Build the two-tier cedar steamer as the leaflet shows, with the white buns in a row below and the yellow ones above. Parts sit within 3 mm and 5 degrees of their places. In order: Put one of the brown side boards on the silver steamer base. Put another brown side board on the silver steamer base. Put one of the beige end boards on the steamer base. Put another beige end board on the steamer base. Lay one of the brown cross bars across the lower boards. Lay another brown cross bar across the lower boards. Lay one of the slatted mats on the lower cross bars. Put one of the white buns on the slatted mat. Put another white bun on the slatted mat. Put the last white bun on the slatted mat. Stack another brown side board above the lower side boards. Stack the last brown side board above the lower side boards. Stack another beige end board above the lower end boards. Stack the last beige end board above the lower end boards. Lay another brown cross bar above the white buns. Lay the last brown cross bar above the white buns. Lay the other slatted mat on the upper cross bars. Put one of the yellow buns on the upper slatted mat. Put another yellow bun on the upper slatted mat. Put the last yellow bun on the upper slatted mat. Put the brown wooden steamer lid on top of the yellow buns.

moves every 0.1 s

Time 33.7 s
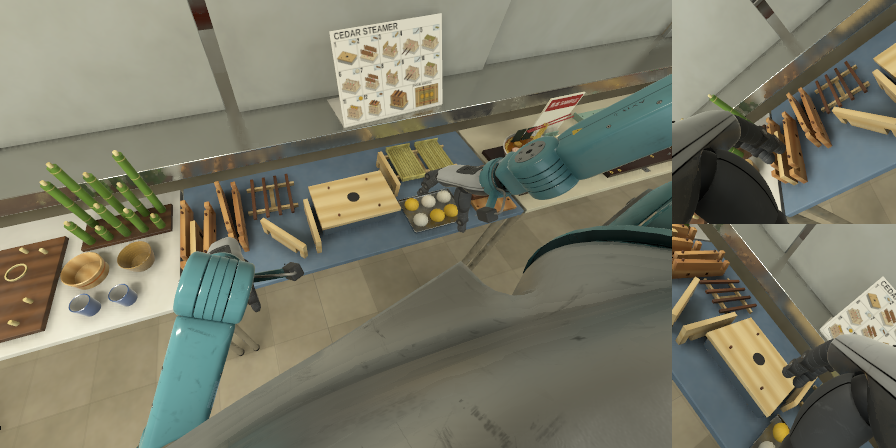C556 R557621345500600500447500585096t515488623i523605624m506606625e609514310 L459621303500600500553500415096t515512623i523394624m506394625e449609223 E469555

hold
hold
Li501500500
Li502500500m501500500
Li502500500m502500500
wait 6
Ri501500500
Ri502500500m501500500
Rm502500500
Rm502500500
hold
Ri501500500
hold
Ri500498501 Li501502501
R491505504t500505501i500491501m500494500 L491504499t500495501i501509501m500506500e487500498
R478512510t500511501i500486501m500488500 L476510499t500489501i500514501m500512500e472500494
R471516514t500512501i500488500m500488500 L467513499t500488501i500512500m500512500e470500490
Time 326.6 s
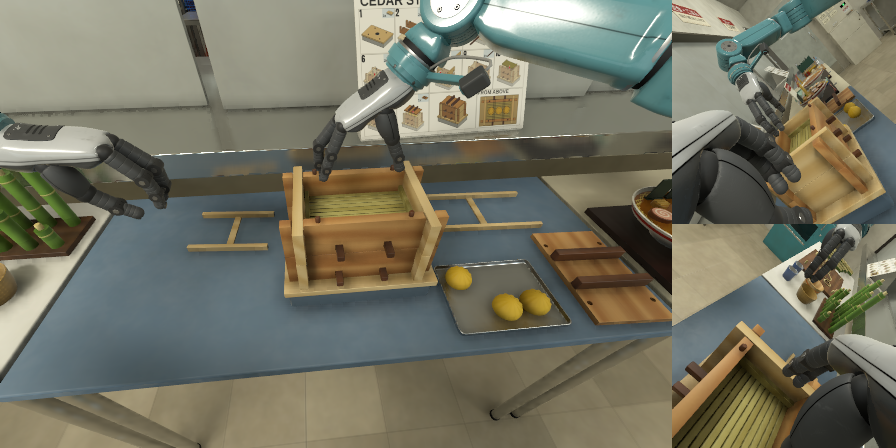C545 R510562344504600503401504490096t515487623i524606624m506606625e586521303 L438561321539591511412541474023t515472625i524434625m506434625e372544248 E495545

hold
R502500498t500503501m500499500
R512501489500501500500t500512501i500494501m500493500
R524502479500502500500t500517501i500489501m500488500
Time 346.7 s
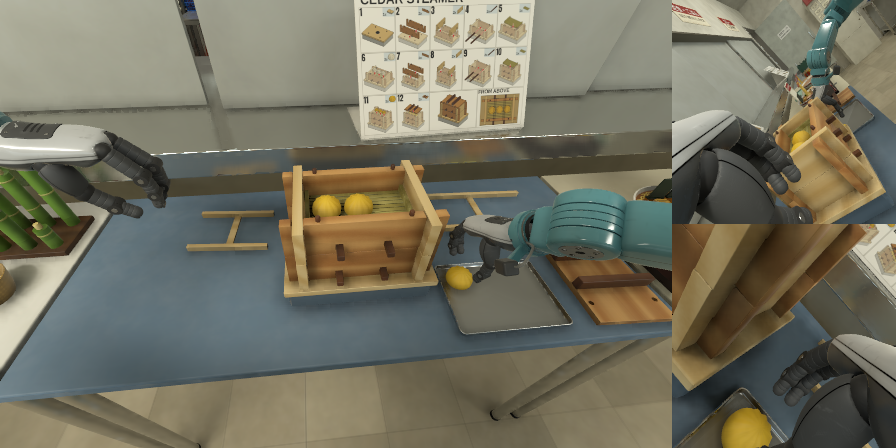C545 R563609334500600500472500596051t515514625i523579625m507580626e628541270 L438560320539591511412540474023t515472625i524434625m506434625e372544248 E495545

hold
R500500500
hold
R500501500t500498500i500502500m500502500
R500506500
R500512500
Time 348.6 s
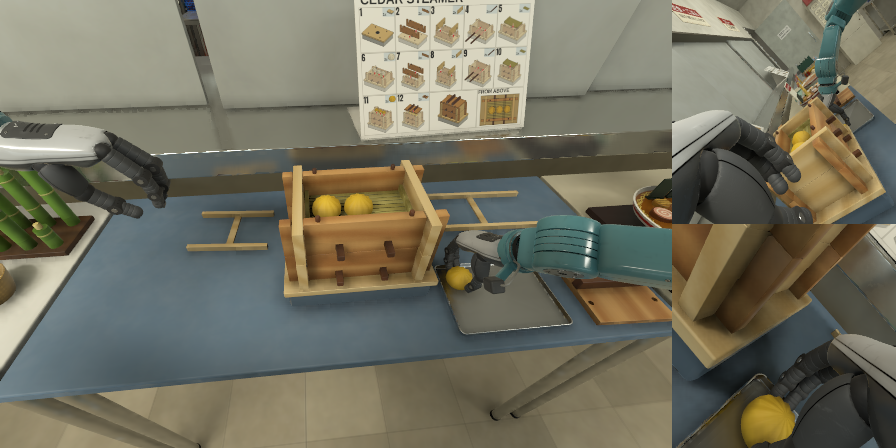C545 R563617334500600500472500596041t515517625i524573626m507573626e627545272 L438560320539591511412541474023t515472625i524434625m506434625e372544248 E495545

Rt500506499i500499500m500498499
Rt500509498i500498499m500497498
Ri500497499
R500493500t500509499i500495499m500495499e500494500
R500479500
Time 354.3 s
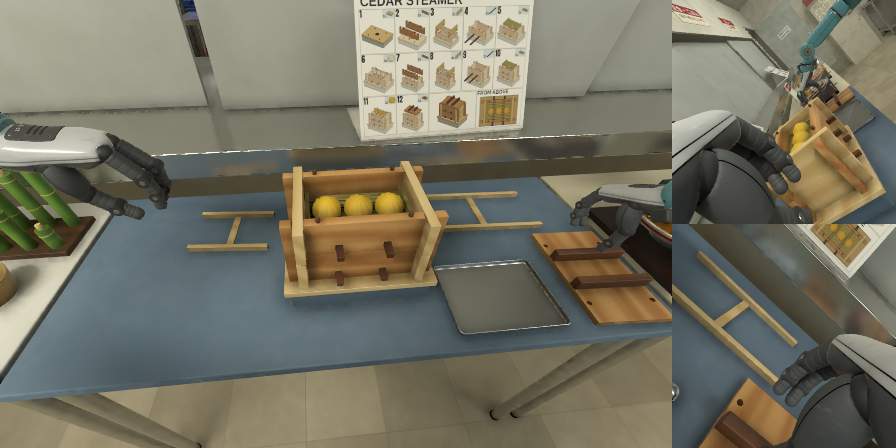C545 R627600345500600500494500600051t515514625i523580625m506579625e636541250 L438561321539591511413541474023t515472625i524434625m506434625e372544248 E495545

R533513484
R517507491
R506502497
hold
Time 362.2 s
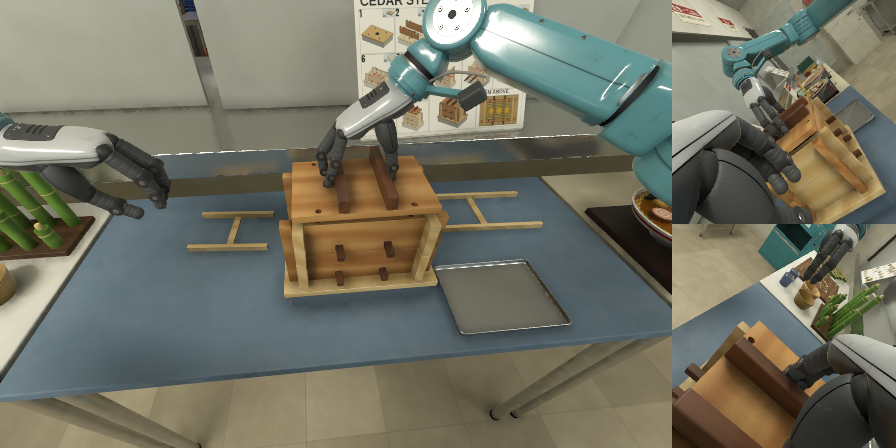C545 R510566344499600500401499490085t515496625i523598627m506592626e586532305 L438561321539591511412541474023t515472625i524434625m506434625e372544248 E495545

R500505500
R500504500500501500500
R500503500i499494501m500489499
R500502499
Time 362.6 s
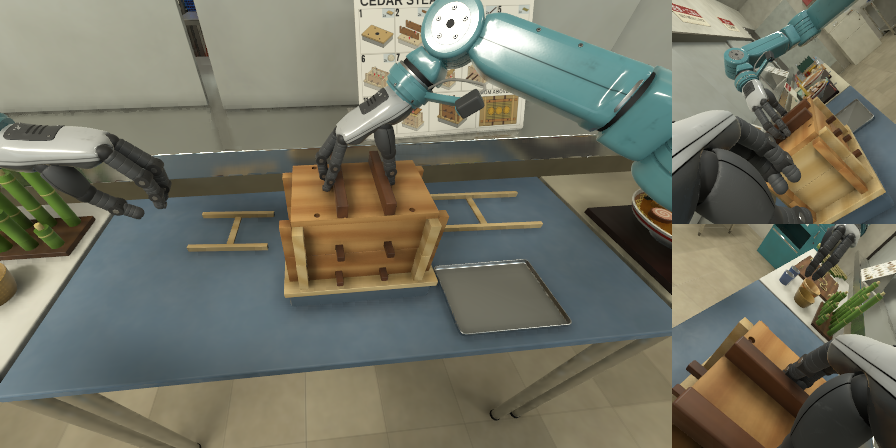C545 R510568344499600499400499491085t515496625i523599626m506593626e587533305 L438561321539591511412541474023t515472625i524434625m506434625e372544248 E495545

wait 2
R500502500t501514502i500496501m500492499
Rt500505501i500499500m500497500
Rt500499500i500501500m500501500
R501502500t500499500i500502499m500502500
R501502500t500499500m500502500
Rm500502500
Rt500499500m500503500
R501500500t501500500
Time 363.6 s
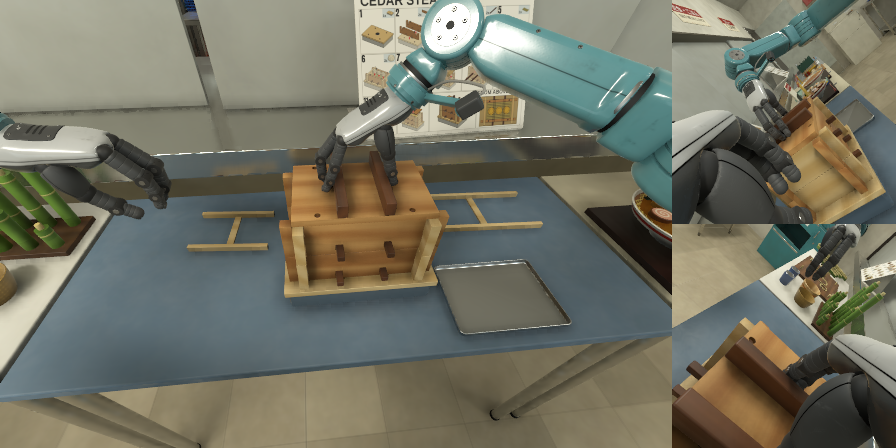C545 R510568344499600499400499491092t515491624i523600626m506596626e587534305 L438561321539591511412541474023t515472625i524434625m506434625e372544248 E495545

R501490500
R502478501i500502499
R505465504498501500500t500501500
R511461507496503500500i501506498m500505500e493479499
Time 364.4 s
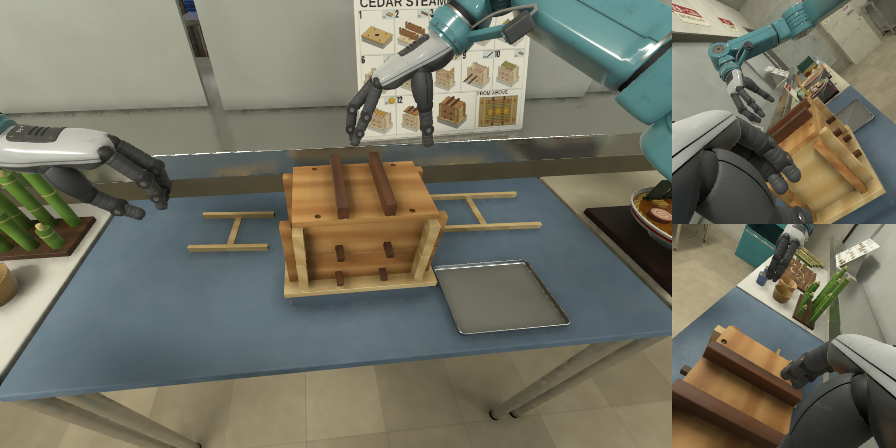C545 R524554354497598482400498507096t516490624i524603625m506604626e584527305 L438561321539591511413541474023t515472625i524434625m506434625e372544248 E495545

R532512520489510500500
R520511512494506500500
R509507505
R503503502
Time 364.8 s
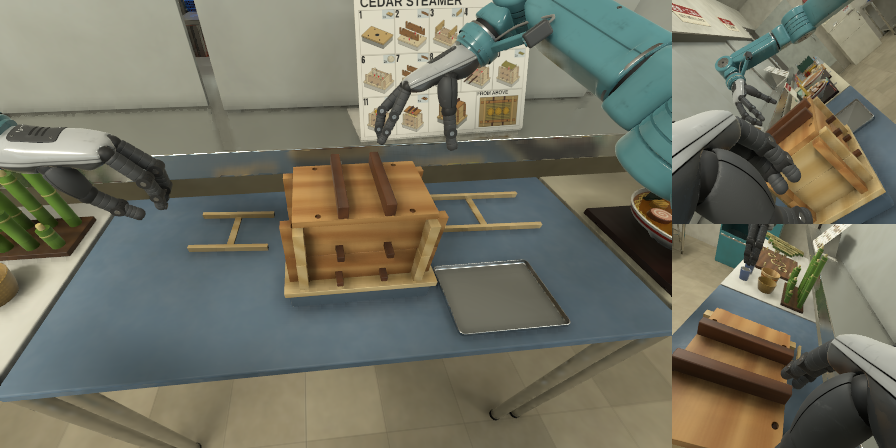C545 R534558359494596472401498517096t516489624i524603625m506604626e581529306 L438561321539591511412541474023t515472625i524434625m506434625e372544249 E495545

hold
hold
B501500500
B510500500
B524500500
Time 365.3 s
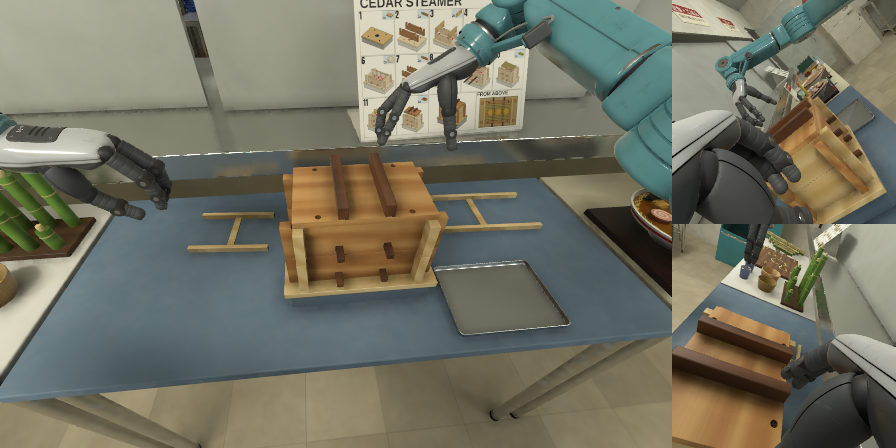C545 R534558359494596472401499517096t516489624i524603625m506604626e580530307 L438561321539591512412541474023t515472625i524434625m506434625e372544249 E495545

R499502503499501500500 B534500500
L500502504500500500500 B534500500
R500500500500500500500 L500500500 B523500500
hold
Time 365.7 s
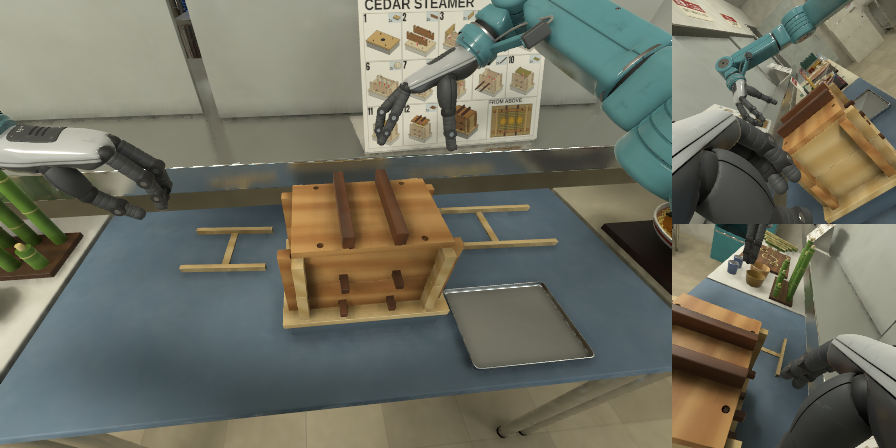C545 R534559359494596471402499518096t516489624i524603625m506604626e581529305 L438561321539591511412541474023t515472625i524434625m506434625e372544247 E495545

hold
hold
hold
hold
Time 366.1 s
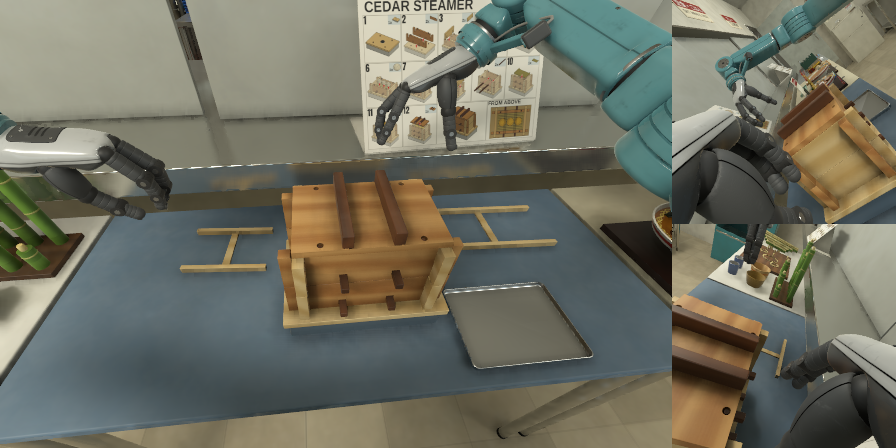C545 R534558359494596472402499517096t516489624i524603625m506604626e580529306 L438561321539591512413541474023t515472625i524434625m506434625e372544248 E495545

hold
hold
R500514500
R499529501
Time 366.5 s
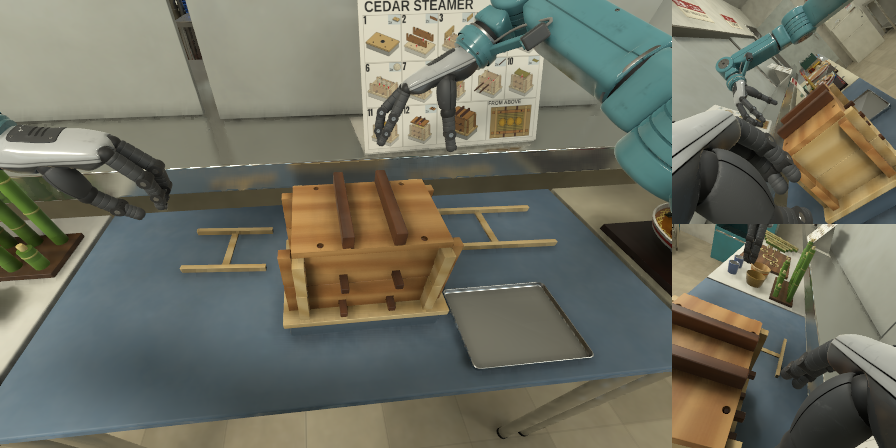C545 R534560359494596472402499517096t516489624i524603625m506604626e581531306 L438561321539591512413541474023t515472625i524434625m506434625e372544248 E495545

R499543501
R499550500
R499554500
R499555501500500500500e501524499
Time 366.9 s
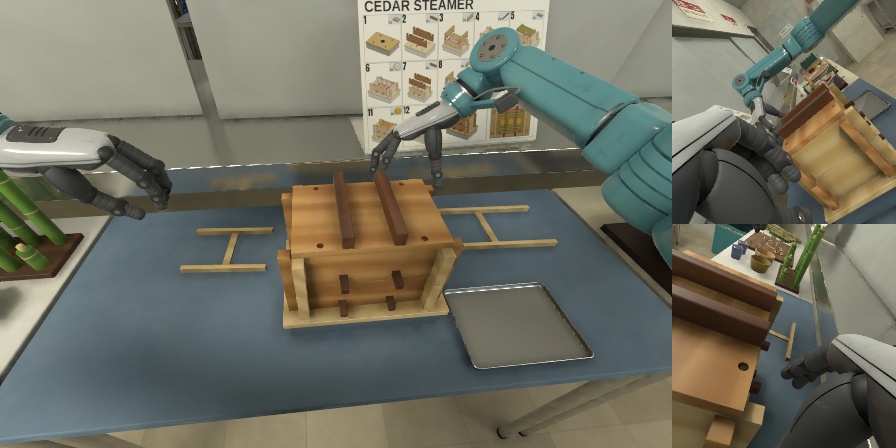C545 R533581359494596472402499517096t516490624i524603625m506604626e584542306 L438561321539591512412541474023t515472625i524434625m506434625e372544248 E495545

R499555500
R499551500
R500541500
R500529500
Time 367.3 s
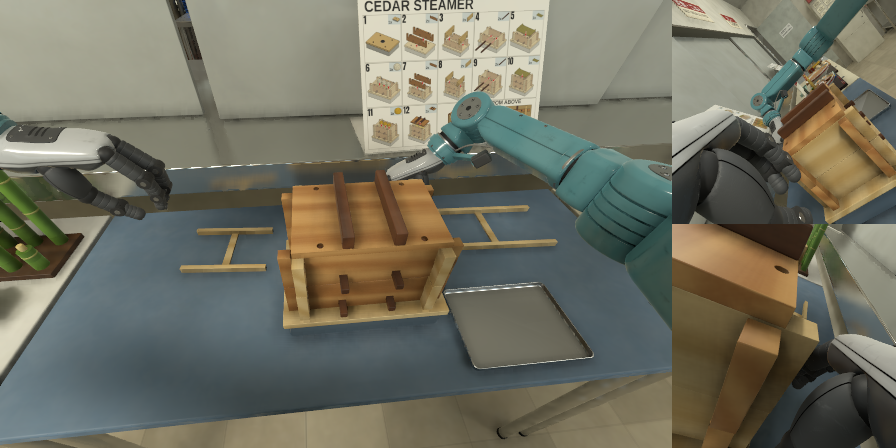C545 R533602359494596471401499517096t516490624i524603625m506604626e582552306 L438561321539591512412541474023t515472625i524434625m506434625e372544248 E495545

R500515500
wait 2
R500500500
hold
R500500498
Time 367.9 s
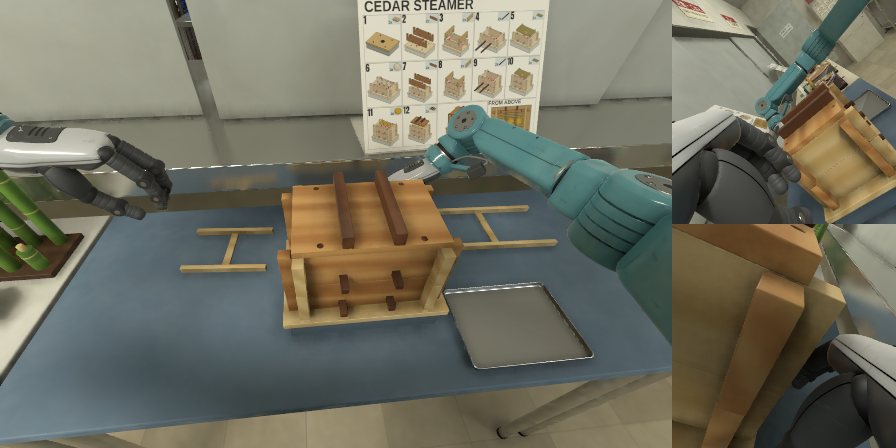C545 R533606359494596472402499517096t516490624i524603625m506604626e582554305 L438561321539591512412541474023t515472625i524434625m506434625e372544248 E495545

R500500496
R501500494
R501499494
hold
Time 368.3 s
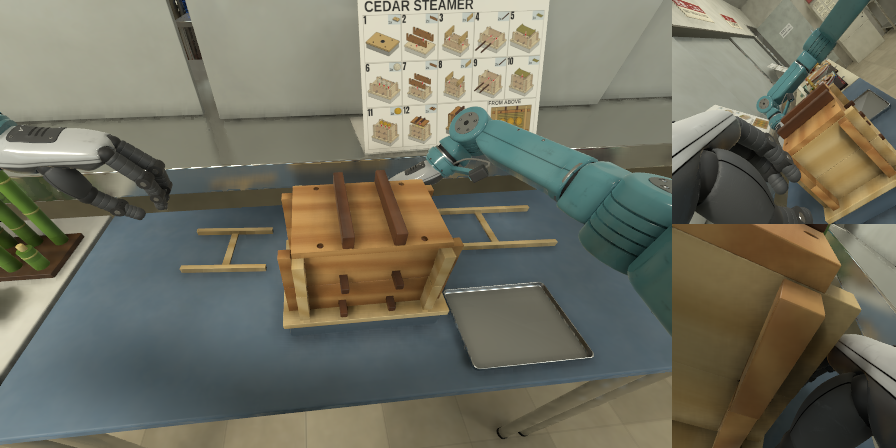C545 R533606357494596472402499517096t516490624i524603625m506604626e585554304 L438561321539591512413541474023t515472625i524434625m506434625e372544248 E495545

hold
hold
hold
R500500499
hold
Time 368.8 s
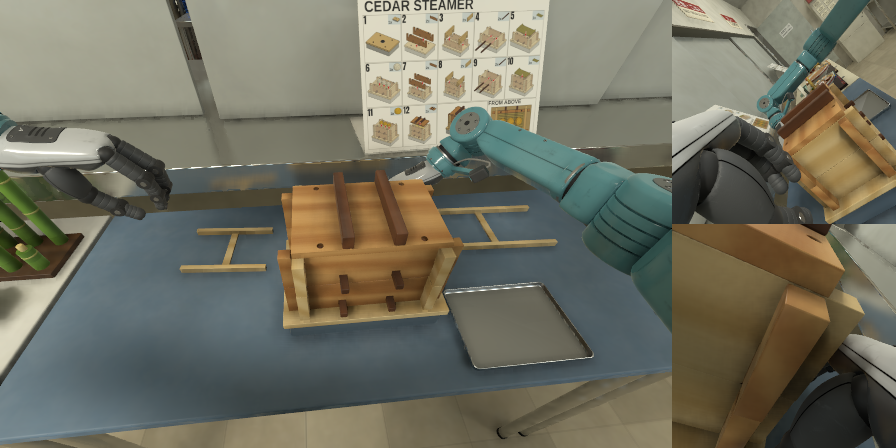C545 R533606357494596472402499517096t516490624i523603625m506604626e586554304 L438561321539591512412541474023t515472625i524434625m506434625e372544248 E495545

Ri501502500
hold
hold
R500500504
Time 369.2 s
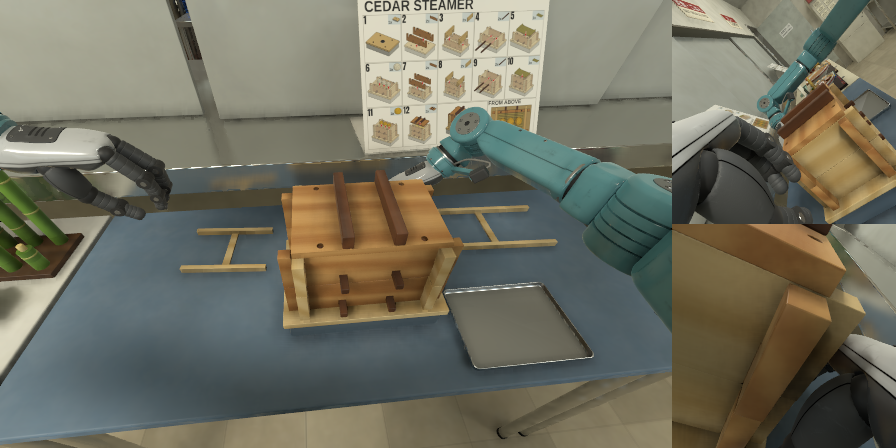C545 R533606357494596472402499517096t516490624i524605624m506604626e586554304 L438561321539591512412541474023t515472625i524434625m506434625e372544248 E495545

R499498508
R498487507
R499473502i500499501
R500459500e506478501
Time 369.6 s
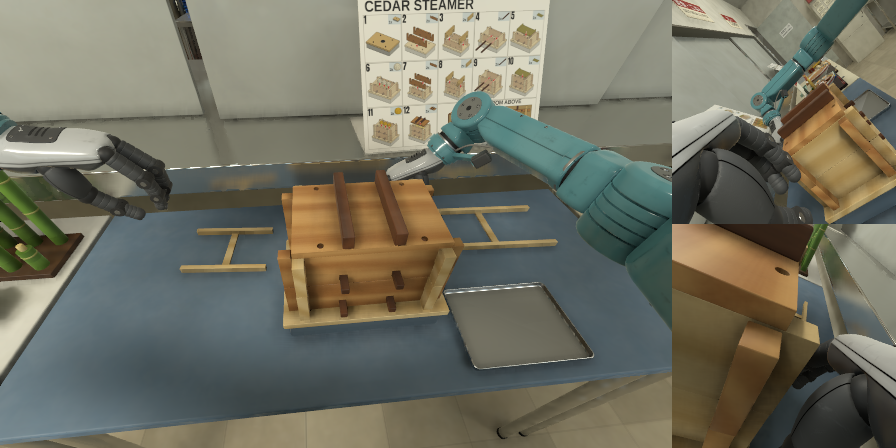C545 R533598359494596472401499517096t516490624i524605625m506604626e583551305 L438561321539591512412541474023t515472625i524434625m506434625e372544248 E495545

R501450500e505473501
R501447500e503473501
R503447498500500500500e503474500
R513451496502500499500
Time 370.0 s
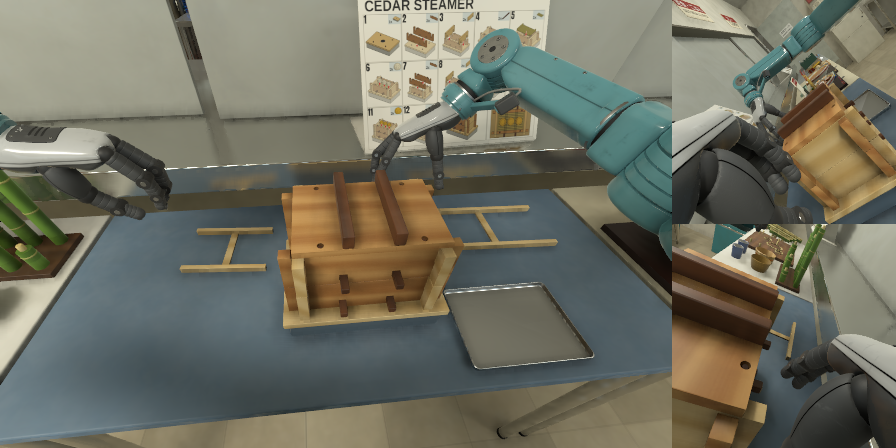C545 R534575359494596472402499517096t516490624i524604625m506604626e585540306 L438561321539591512413541474023t515472625i524434625m506434625e372544248 E495545

R525456492504501499500
R537470489506502499500
R546483486508502498500
R550490485509502498500e546496472
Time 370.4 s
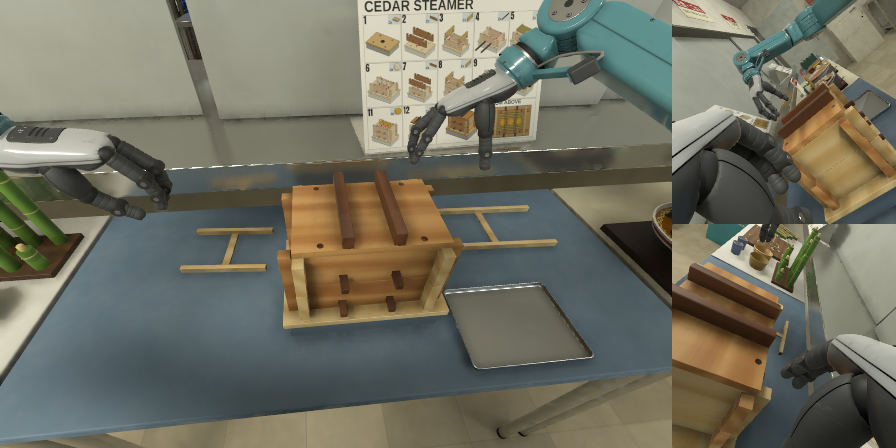C545 R551564354496598483402500520096t516490624i524604625m506604626e600535299 L438561321539591512413541474023t515472625i524434625m506434625e372544248 E495545

R551491484509502498500
R551492484509502498500
R549493485509502497500
R540495488507502498500
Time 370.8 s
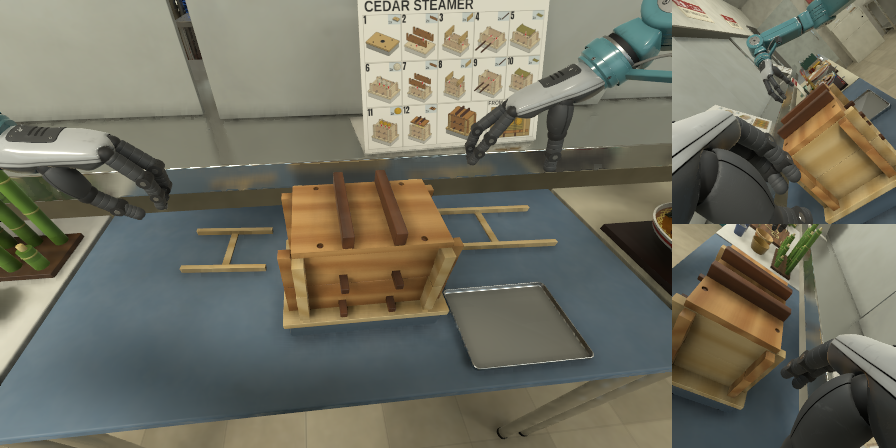C545 R572561349499600497403500523096t516490624i524604625m506604626e617534286 L438561321539591512413541474023t515472625i524434625m506434625e372544248 E495545

R529496492505502499500
R515498496502501499500
R505499499
hold
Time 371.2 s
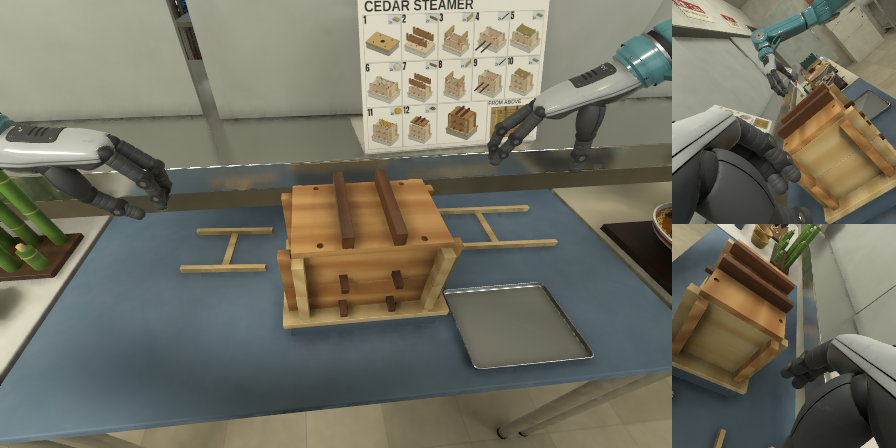C545 R578560347500600500403500524096t516490624i524604625m506604626e621535281 L438561321539591512413541474023t515472625i524434625m506434625e372544248 E495545

hold
hold
hold
hold
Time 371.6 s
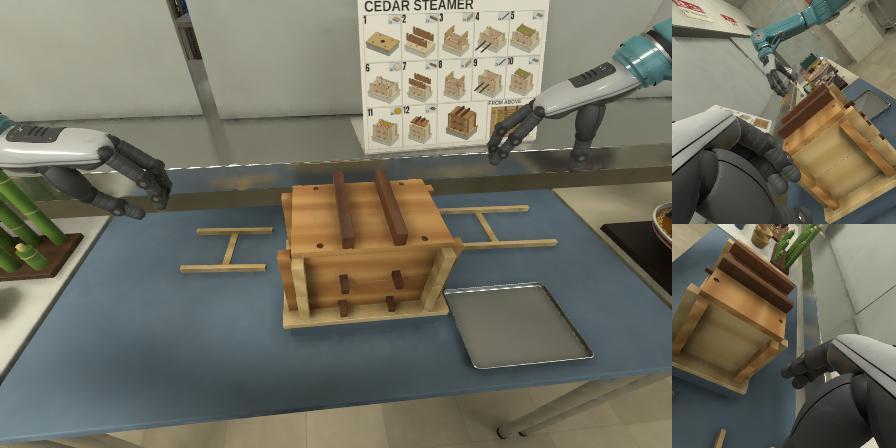C545 R578560347500600500403500524096t516490624i524604625m506604626e621535281 L438561321539591512412541474023t515472625i524434625m506434625e372544248 E495545

hold
hold
hold
hold
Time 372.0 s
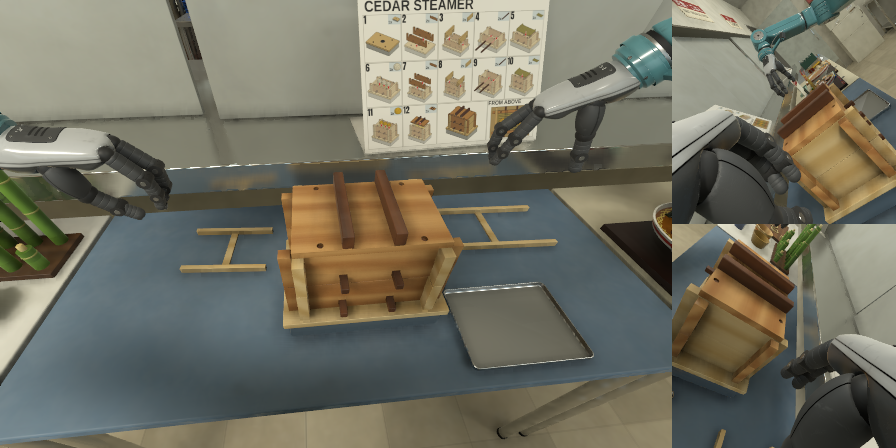C545 R578560347500600500403500524096t516490624i524604625m506604626e621535281 L438561321539591512412541474023t515472625i524434625m506434625e372544248 E495545

done
